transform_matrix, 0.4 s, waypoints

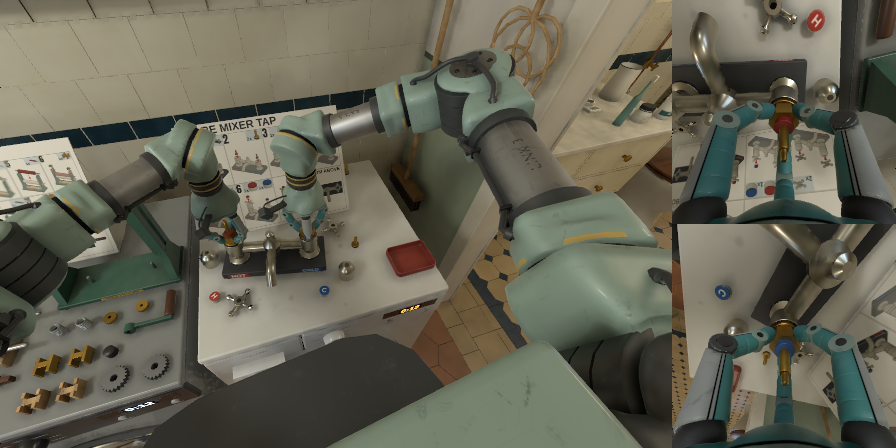R 526 -131 966, 0 0 -100, 97 -23 0, 23, tips 0 -19 146, 18 10 146, -17 10 146. L 576 42 967, 0 0 -100, -19 98 0, 23, tips 0 19 146, 16 -10 145, -18 -10 146. Base. Head -22 49. Camera 100 -30 1483, 61 -25 -75, -38 -93 0
right matrix: 0.230 0.973 0.002 0.526 0.973 -0.230 -0.001 -0.131 0.000 0.002 -1.000 0.966; gripper: 0.023; thumb: 0.000 -0.019 0.146; index: 0.018 0.010 0.146; middle: -0.017 0.010 0.146
left matrix: -0.982 -0.191 0.000 0.576 -0.191 0.982 0.000 0.042 0.000 0.000 -1.000 0.967; gripper: 0.023; thumb: 0.000 0.019 0.146; index: 0.016 -0.010 0.145; middle: -0.018 -0.010 0.146
base: 0.000 0.000 0.000
head: -0.387 0.850

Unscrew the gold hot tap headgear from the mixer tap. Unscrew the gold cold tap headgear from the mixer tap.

right matrix: -0.131 0.991 0.001 0.526 0.991 0.131 0.001 -0.130 0.001 0.001 -1.000 0.967; gripper: 0.009; thumb: 0.000 0.009 0.129; index: -0.013 -0.011 0.121; middle: 0.016 -0.008 0.122
left matrix: -0.854 -0.520 -0.001 0.578 -0.520 0.854 0.001 0.042 0.001 0.001 -1.000 0.968; gripper: 0.008; thumb: 0.000 -0.010 0.129; index: -0.016 0.007 0.121; middle: 0.014 0.012 0.121
head: -0.386 0.849
